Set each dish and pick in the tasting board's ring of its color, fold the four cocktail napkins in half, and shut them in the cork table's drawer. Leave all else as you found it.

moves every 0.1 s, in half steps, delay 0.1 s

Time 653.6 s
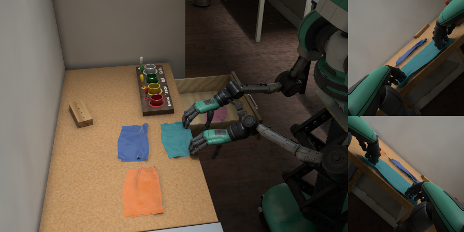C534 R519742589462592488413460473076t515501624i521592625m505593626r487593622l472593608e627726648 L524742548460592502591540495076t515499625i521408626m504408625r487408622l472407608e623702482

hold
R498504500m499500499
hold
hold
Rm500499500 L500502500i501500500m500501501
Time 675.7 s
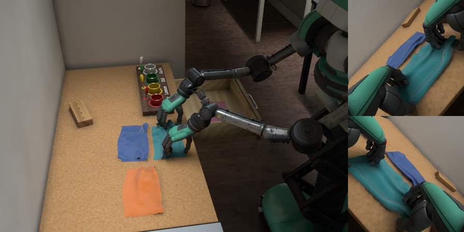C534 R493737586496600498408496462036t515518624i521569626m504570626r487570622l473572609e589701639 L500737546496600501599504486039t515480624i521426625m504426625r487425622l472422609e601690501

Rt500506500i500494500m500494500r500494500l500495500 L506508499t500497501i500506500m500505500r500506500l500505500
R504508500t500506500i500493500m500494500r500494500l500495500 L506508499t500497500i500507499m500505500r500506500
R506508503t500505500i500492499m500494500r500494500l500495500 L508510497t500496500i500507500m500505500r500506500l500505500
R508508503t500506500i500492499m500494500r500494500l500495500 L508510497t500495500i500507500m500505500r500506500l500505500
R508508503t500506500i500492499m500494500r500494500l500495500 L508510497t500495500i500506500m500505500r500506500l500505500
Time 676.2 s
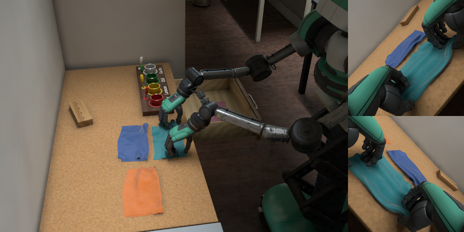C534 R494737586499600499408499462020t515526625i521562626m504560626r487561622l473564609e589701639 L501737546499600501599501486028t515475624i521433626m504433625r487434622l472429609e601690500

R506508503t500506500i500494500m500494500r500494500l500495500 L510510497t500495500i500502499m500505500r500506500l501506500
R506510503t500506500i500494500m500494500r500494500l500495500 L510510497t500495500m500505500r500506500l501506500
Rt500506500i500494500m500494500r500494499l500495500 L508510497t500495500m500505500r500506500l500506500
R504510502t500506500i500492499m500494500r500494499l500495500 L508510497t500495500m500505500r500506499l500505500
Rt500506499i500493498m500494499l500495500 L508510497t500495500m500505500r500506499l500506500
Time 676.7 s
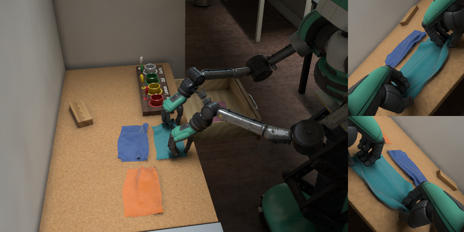C534 R495737587499600499408498462004t515534625i521554626m504552626r487551622l473557609e590702639 L503737546499600501599502486016t515468625i521434625m504440625r487444622l473438609e602690499

Rt500508499m500498499r500497500l500495500 L508510497t500495500m500505500r500506500l500506500
Rt500505499m501498499l500495500 Lt500495500m499500500r500505500l500506500
Rt501513496i499493498m501496498 Lt500494500m500499500r500504500l500506500
Rt502520493i498489496m501493497 Lt500494500l500506500
Rt502524490i498487494m501492496 Lt501493500
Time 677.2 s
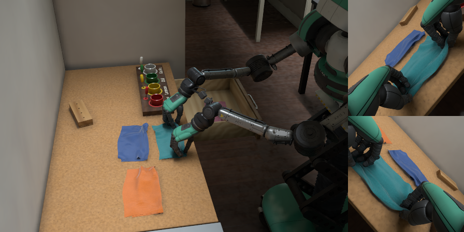C534 R496737587499600499408499462000t515537625i522550626m504550626r487547621l473549610e590702639 L505737546499600501599501486008t514462625i521434625m504442625r487452622l472448610e602691498

Rt502523491 Lt501492499
Lt501492497i500503499m500502499r500491500l501491500
Rm500493497 L499510496t502484493i500507498m500505498r500492500l501491500
R500510502i496487495 Lt502479490i499510497m500507497
hold
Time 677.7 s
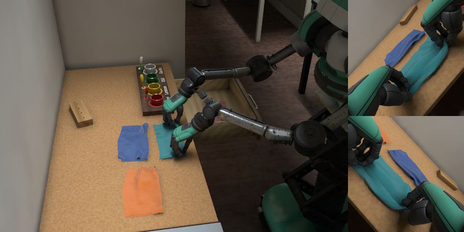C534 R496737587499600499408499462000t516538625i524550625m505549625r487547621l473549609e590702639 L505737546499600501599501486001t515456624i521437624m504442625r487447621l473445610e602691498

L500506498
Lt502485493
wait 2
R500508504502502500500 L500502498
R500502504 L500498498498500500500
R501494504500502502500 L498488498498498502500
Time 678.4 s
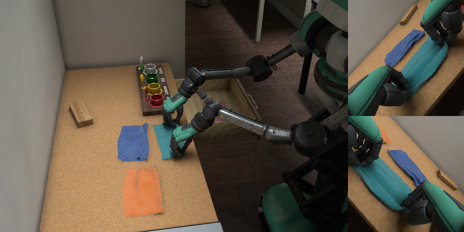C534 R496737586499600500407499462000t515538625i522550625m504548625r487547621l473549609e590702639 L505737546499600500599501486000t515453623i520439624m504443625r487445622l473442610e602691498

R501484506500502504500 L498480498500498504500m500506498
R503476506499502506500 L498472498499498506500
R503472504501502506500 L500470498499498506500
R504472502 L499470496499498506500
R504474502500500504500 L499472496499498506500
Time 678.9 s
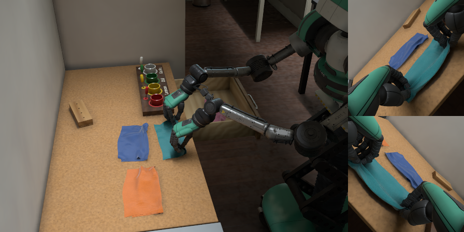C534 R496732587495600500407495464000t515538625i522550625m504548625r487547621l473549609e591703641 L504732546495600500599505488000t515452622i521438624m503443625r487445622l473442610e602690497

R502478502500500504500 L498476498
R502484502500502504500 L498480500498500504500
R502488502 L498486498
R502492502500500502500
L500498498
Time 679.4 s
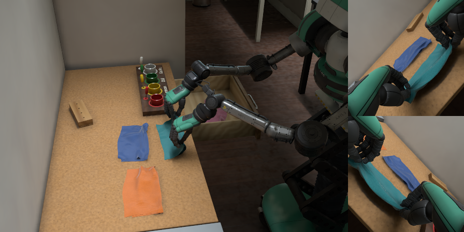C534 R497728587492600499407492465000t515538625i522550626m504548625r487547621l473549609e591703642 L503727546492600498599508488000t515452622i521438624m503443625r487445622l473442610e602689496

hold
hold
R500492502 L500492498500500502500
R502482502500500502500 L502484500
R502466502500500504500 L502470500500500504500
R506456503501500506500 L502460500499500506500
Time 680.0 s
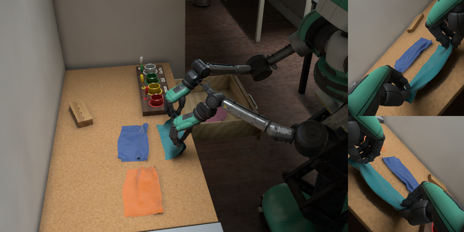C534 R497726587491600499407491464000t515538625i522550625m504548625r487547621l473549609e591703643 L503725546491600499599509488000t515452622i521438624m503443625r487445622l473442610e602688495

R508448501499500506500 L504450500499498508500
R512446499499500508500 L510448501499498508500
R516446500499500508500 L516448502499500508500
R522450503499500508500 L520452502499500508500
R530456504499500510500 L528458503499500510500e509492475
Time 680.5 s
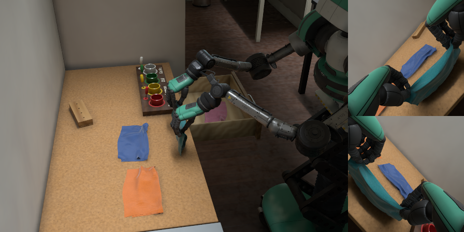C534 R499714587485599498408486464000t515538625i522550625m504548625r487547621l473549609e590702645 L505714546485599498598515488000t515452622i521438624m503443625r487445622l473442610e603686492

R540462505499500510500 L537464507499500508500
R548472506 L546476506499500506500
R552482506500498504500 L550486506500500504500
R554492507500498504500 L552494506500500504500
R552496506 L550496506
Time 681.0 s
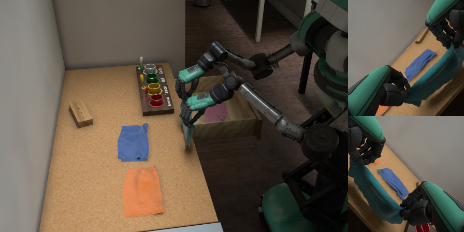C534 R508705588478598497409479464000t515538625i522549625m504548625r487547621l473549609e594705650 L514706547478598497597521488000t515452622i520438624m503443625r487445622l473442610e606686486

R546498506500500502500 L543498507500500502500
R538500505 L534500504
R526500503 L524500503
R516500502500500500500 L514500502
L506500501
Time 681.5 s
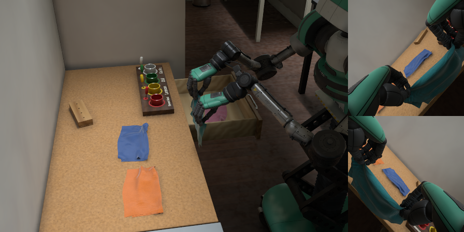C534 R519705590476597497410477464000t515538625i522549625m504548625r487547621l473549609e599709654 L524706549476597497597523489000t515452622i520438624m503443625r487445622l473442610e610688482

R502500500
hold
hold
hold
hold
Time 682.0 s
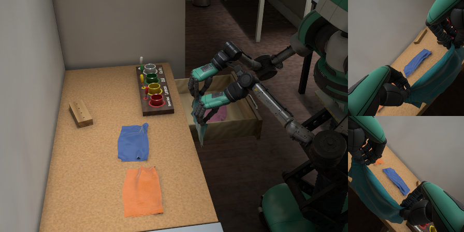C534 R519705590476597497409477464000t515538625i522549625m504548625r487547621l473549609e600709655 L525706549477597497597523489000t515452622i520438624m503443625r487445622l473442610e611688482

hold
hold
hold
hold
hold
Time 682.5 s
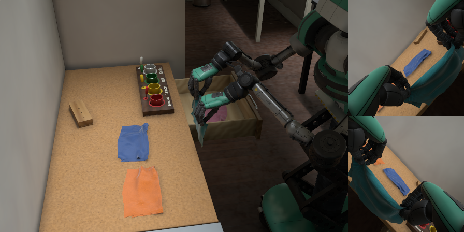C534 R519705590476597497409477464000t515538625i522549625m504548625r487547621l473549609e600709655 L525706549477597497597523489000t515452622i520438624m503443625r487445622l473442610e611688482

R494498499500500498500 L494498499
R484498498 L484498498500500498500
R467500494501500494500 L468498494501500494500
R451502490501500490500 L455498490501500492500
R437500488501500488500 L441498489501500490500
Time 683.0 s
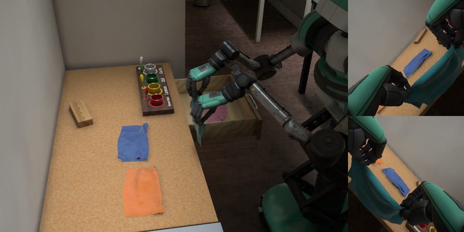C534 R516705589478598497409479464000t515538625i522549625m504548625r487547621l473549609e598707653 L522706549478598497597521488000t515452622i520438624m503443625r487445622l473442610e609688484

R429500489501500488500 L433498490501502488500e466472532
R425500489502500486500 L429496489502502486500
R425500489502500486500 L429496489502500486500
R427502489502500486500 L429500489504500486500
R429504489501500490500 L431502489503500488500
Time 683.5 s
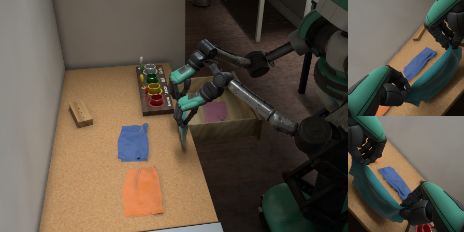C534 R499705586491600499407491464000t515538625i522550625m504548625r487547621l473549609e587697642 L506705546490599498599510488000t515452622i520438624m503444625r487445622l473442610e600681493

R435506490501500492500 L437502490501500490500
R443508491501500494500 L447502491501500494500
R457506493500500496500 L457502493500500496500
R466506496500502498500 L467504494500500496500
R476504497502502498500 L478502497
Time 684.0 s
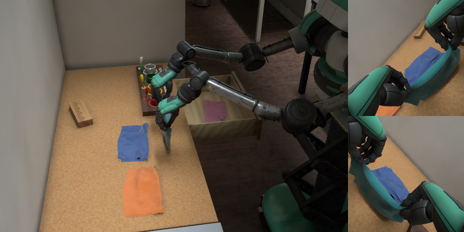C534 R485707584499600500407499463000t515538625i522550625m504548625r487547621l473549609e579683631 L491706543498600500599501488000t515452622i520438624m503444625r487445622l473442610e593673506

R484502498 L488500499
hold
hold
L500500500
L500500500
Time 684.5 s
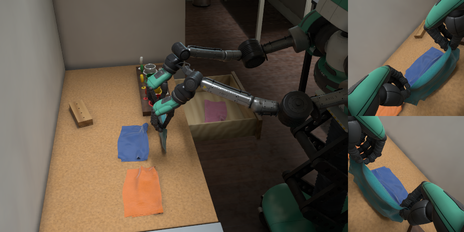C534 R481708583500600501407500464000t515538625i522550625m504548625r487547621l473549609e578678627 L488707543500600500599500488000t515452622i520438624m503444625r487445622l473442610e591671510

hold
hold
hold
hold
hold
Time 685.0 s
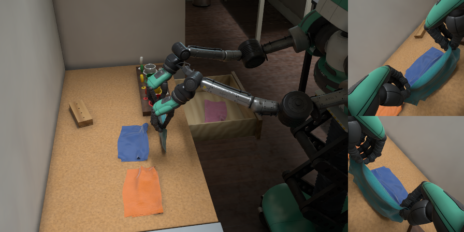C534 R481708583500600501407500464000t515538625i522550625m504548625r487547621l473549609e578678627 L488707543500600500599500488000t515452622i520438624m503444625r487445622l473442610e591671510

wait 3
R504504500 L504504500
R508510501500500502500 L510510501
R514522502500500504500 L520518500500500504500
R518530500497498506500 L526526501499500506500
R524536501 L532532502499500506500
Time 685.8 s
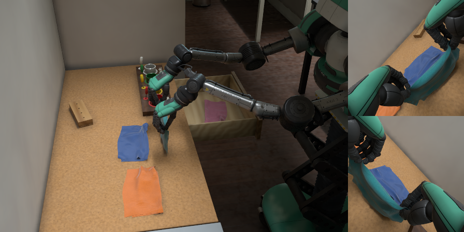C534 R483711583498600500407499464000t515538625i522550625m504548625r487547621l473549609e579682629 L490709543498600500599502488000t515452622i520438624m503444625r487445622l473442610e592674508

R526534503499500506500 L532532502499500506500
R526532503499500508500 L532530502499500508500
R526530501499500512500 L532528502499500512500
R528530501499500512500 L534530502498500514500e529532459
R530530504498500514500e530546536 L534532504498500514500e529528461
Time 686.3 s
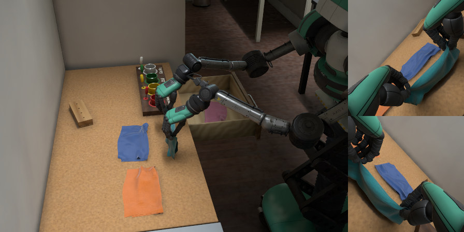C534 R489719584491600499407491464000t515538625i522550625m504548625r487547621l473549609e584694635 L498717544490599499599510488000t515452622i520438624m503444625r487445622l473442610e599683498

R530530504498500514500 L534532504496500514500
R532528504498500516500 L534530504498500514500
R532526502498500514500 L536530502498500514500
R532524502498500514500 L536530502498500514500
R532526504498500514500 L536528502498500514500
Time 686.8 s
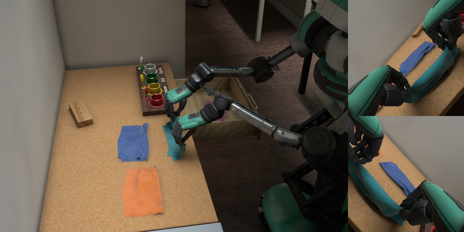C534 R496726585478598498409479464000t515538625i522549625m504548625r487547621l473549609e593705643 L506725545477597497597522488000t515452622i520438624m503444625r487445622l473442610e607691490

R534528504498500516500 L536528504498500514500
R534524502498498516500 L536526504498500514500
R534518502498498514500 L536524504498500514500
R532516504498500514500 L534522504498500514500
R530516504499500512500 L532520504499500512500
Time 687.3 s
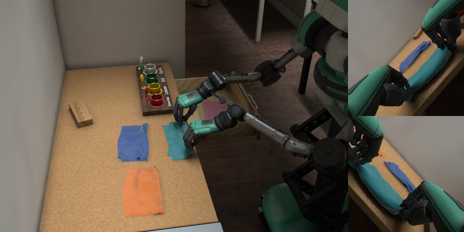C534 R504732585466594496413467464000t515538625i522549625m504548625r487547621l473549609e603713650 L514731546465594496593534487000t515452622i520438624m503444625r487445622l473442610e615698485

R528516503497500510500 L530518504499500510500
R524512503499500508500 L526516503497500508500
R518510502499500506500 L520512502497500506500
R512504499500500504500 L512506501500500504500
R506502501
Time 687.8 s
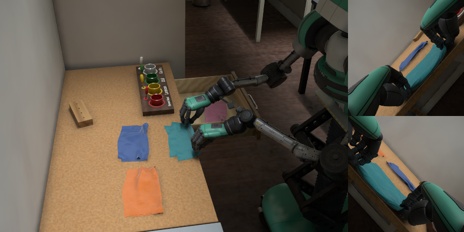C534 R509735586458591495416460465000t515538625i522549625m504548625r487547621l473549609e611718653 L521735546458591494590541487000t515452622i520438624m503444625r487445622l473442610e622702483

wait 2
R500500500
hold
R502500500500500502500 L502500500500500502500
R504500500499500506500 L502500500499500506500
R506502501498500514500 L506504501498500514500
R508506501497500522500 L508508499497498522500
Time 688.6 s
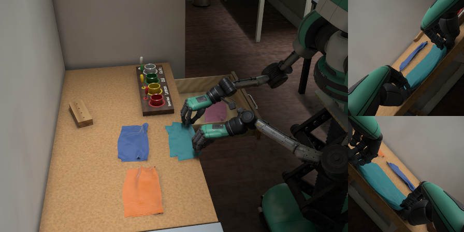C534 R510735586457590495416458465000t515538625i522549625m504548625r487547621l473549609e613719654 L521735546457590495590542487000t515452622i520438624m503444625r487445622l473442610e623703482

R510508501497500528500 L510512499497498528500e528520499
R512506501496500530500 L510510501496500530500
R512506499497500528500 L510510501497500528500i500507498
R510508499497500524500 L510510501497500524500
R508508499498500518500 L506506501498500518500
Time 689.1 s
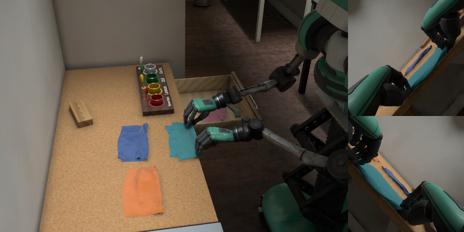C534 R511736586438578493428440466000t515538625i522549625m504548625r487547621l473549609e623723653 L523737547438578492578560486000t515452622i520438624m503443625r487445622l473442610e629708483

R506508501499500510500 L504502500499500512500
R504508500500500504500 L502502500499500506500
hold
R502506498500500500500 L500500500
hold
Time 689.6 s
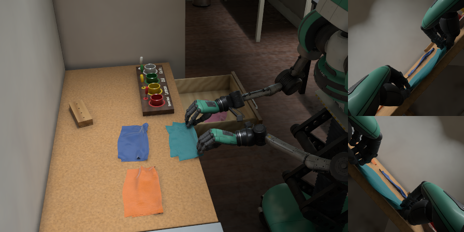C534 R512736587431572492434433467000t515539624i522550626m504548626r487547621l473549609e628726651 L523738547431572491572567485000t516452622i521438624m503444625r487445622l473442610e632710484

hold
Rm500494497r500501500 Lm501505498r500499500
R504506500t501512495i499496498m500502499r500507501l498506501 L502498500t501496497i500503499m501500499r500495501l499496500
R506504501t500494499i500514502m500511500r499516501l497515501 L504498500t500515502i500494501m500490501r500491500l500492500
R506504501t500481500i500521500m500522501r499526502l500526500 L506500501t499527502i500489501m500487500r501487500l500488500
R506500499t500477501i499520500m500523500r500519500l501521499 L506500501t499529502i500488501m500486500l500486500
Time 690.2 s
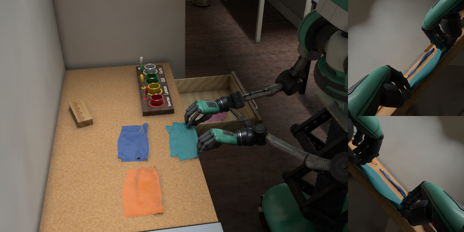C534 R513737587431572492434433467001t515540623i522556627m504554625r487557622l471558610e629726651 L524738547431572491572567485004t516457623i521436625m504439625r487439622l472437610e632710484

Rt500483501i499516499r501509499 L506498501t499518501m500490500r500490500l500489499
R504498500t500494500i499506499m500507499r501505498l501505499 L504498500r500493500
R504498502i500502499 L504500500
R506500503 L504500500l500499500
R506498501r500501500 L506498501
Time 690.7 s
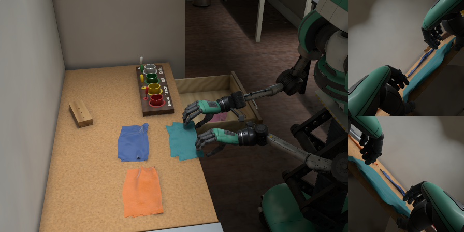C534 R514737587431572492434433467040t515519624i521574625m504574625r487574621l473576609e630726651 L525738547431572491572567485039t515481625i521426625m504426625r488426622l472424609e633710483

R510496501500500498500 L510496501500500498500
R514492502501500494500 L516494502501500494500
R522486503502500486500 L520484502501500488500
R526478503502500480500e479484536 L518476502502500482500
R520476502503500478500e470482533 L508474501503500478500
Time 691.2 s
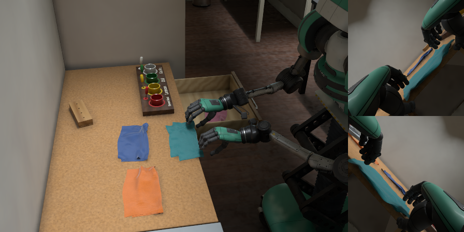C534 R518735587436576492430437467040t515519624i521574625m504574625r487574621l473576609e630725654 L528736547435576492576563485039t515481625i521426625m504426625r488426622l472424609e634709482

R512480501503500476500 L500478500503500474500
R506478501503500476500 L494476499503500474500
R504476500503500476500 L492472499503500476500
R504474500503500476500 L492472501503500476500
R506476501503500476500 L492474501503500476500e468472498
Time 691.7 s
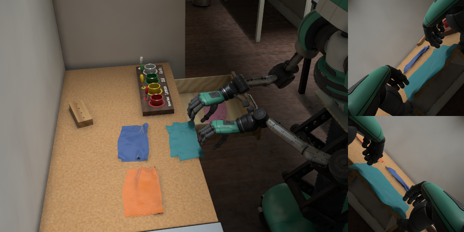C534 R521730587452588494419453465040t515519624i521574625m504574625r487574621l473576609e622721658 L529730547452588494587547487040t515481625i521426625m504426625r488426622l472424609e628704480

R504478500502500480500 L494476499502500480500
R504482500502500484500 L496480500502500484500
R502488500501500488500 L498486500501500490500
R502492500 L498492500501500494500
R500496500500500496500 L498496500500500496500
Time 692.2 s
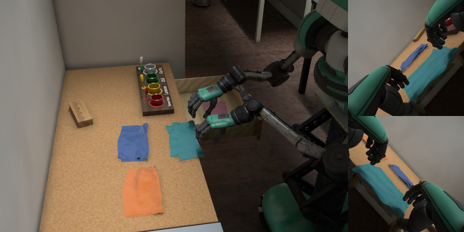C534 R522726588465594496413466465040t515519624i521574625m504574625r487574621l473576609e615718657 L528726547465594495593534487040t515481625i521426625m504426625r488426622l472424609e622699480

hold
hold
hold
R496500500500500498500 L498500498500500498500
R490500501503500492500 L492500497501502492500
R478498499504500486500 L483500494500502484500
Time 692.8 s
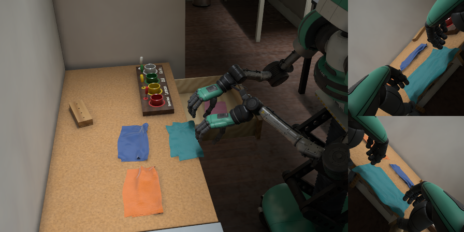C534 R522726588467594496412468464040t515519624i521574625m504574625r487574621l473576609e614718657 L527725547467594496594533488040t515481625i521426625m504426625r488426622l472424609e621699480

R468498498504498480500 L475500491501500478500
R462500497505498474500 L469498490501500476500
R462500497507500473500 L469498490501502474500
R462498497507500473500 L469498490499502472500
R462498497507498475500 L469498488499502472500
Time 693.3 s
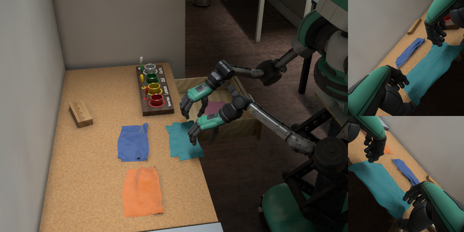C534 R515726587484599500408486463040t515519624i521574625m504574625r487574621l473576609e603713650 L522726545484599496598515487040t515481625i521426625m504426625r488426622l472424609e614695484

R462498499505498474500 L469498490501502474500
R462500497505500474500 L471500490501500474500
R468500498505500474500 L475500493501500474500
R472502497507498475500 L477502493501502474500
R472510499506498481500 L477512493501502478500
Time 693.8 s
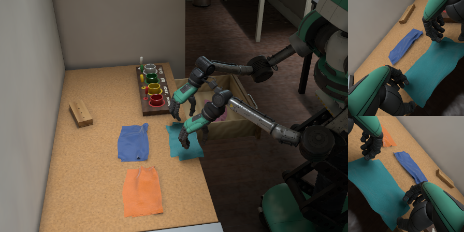C534 R507726587508600505408509462040t515519624i521574625m504574625r487574621l473576609e590703640 L515726542508600497599491486040t515481625i521426625m504426625r488426622l472424609e605689492

R470522498504500486500 L477522491500500484500
R478536499501500492500 L481534494499500492500
R488540501 L488540497
R496534500 L496536500
R498522500 L498522500
